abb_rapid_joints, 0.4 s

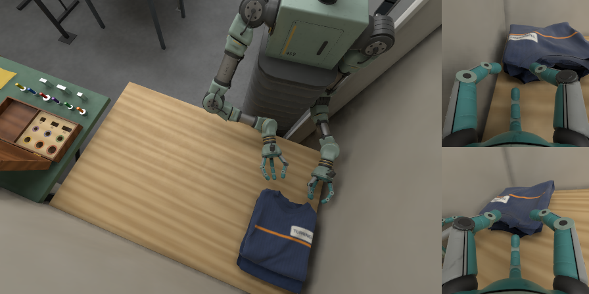R joints 39 19 -94 100 -27 -80 -106, 516 40 933, 94 33 -11, 17 -72 -68, 56, tips 0 -36 147, 31 18 147, -31 18 147. L joints -2 -4 17 96 -134 34 -128, 557 252 881, 97 -13 -21, -1 -87 49, 56, tips 0 36 147, 31 -18 147, -31 -18 146. Torso joints 486. Base. Camera 744 -195 1822, -33 -4 -94, -23 97 4
T_ROB_R: MoveAbsJ [38.6,18.8,-94.1,99.5,-26.6,-79.9,-106.3], vmax, fine, tool0;
T_ROB_R: g_MoveTo 56.1;
T_ROB_R: Set_thumb [0.0,-36.2,146.7];
T_ROB_R: Set_index [31.1,18.2,146.9];
T_ROB_R: Set_middle [-31.2,17.9,146.7];
T_ROB_L: MoveAbsJ [-1.6,-3.7,17.0,96.1,-133.7,33.9,-128.4], vmax, fine, tool0;
T_ROB_L: g_MoveTo 56.1;
T_ROB_L: Set_thumb [0.0,36.1,146.9];
T_ROB_L: Set_index [31.2,-18.1,146.6];
T_ROB_L: Set_middle [-31.2,-17.9,146.4];
Set_torso [485.5];
Set_base [0.0,0.0,0.0];

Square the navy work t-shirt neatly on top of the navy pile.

T_ROB_R: MoveAbsJ [36.5,17.9,-93.9,98.8,-20.2,-87.5,-116.3], vmax, fine, tool0;
T_ROB_R: Set_thumb [0.0,-36.4,146.8];
T_ROB_R: Set_index [30.8,18.0,147.1];
T_ROB_R: Set_middle [-31.4,18.0,146.7];
T_ROB_L: g_MoveTo 56.0;
T_ROB_L: Set_index [31.1,-17.6,147.0];
T_ROB_L: Set_middle [-31.0,-18.4,146.8];
Set_base [-0.1,0.0,0.0];
